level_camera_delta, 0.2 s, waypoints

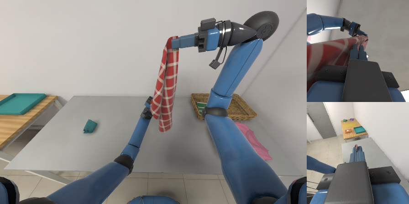R 75 86 398, -95 21 25, 23 -9 97, 2. L 39 339 441, 39 -92 -11, -84 -40 36, 6. Base. Head 0 42. Camera 1601, 0 67 74, 100 0 0

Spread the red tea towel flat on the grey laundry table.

R500500500500500500498 L500500500500500500494 B500500500 E500501
